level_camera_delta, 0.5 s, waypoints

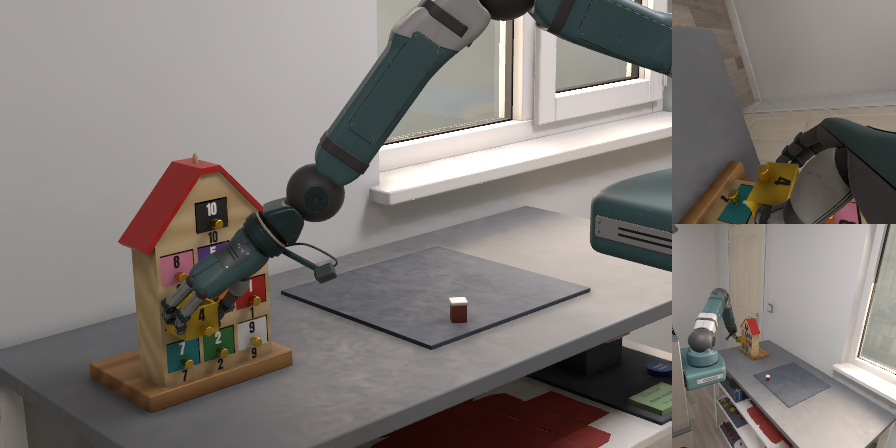R -198 504 1403, -41 80 45, -76 -2 -65, 47, tips 15 14 124, 21 76 125, 4 77 125. Base. Camera 638, -1 26 97, 100 3 0

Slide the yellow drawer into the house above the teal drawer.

R492500510499500499486t501514498i500491498m500495499 B500500500
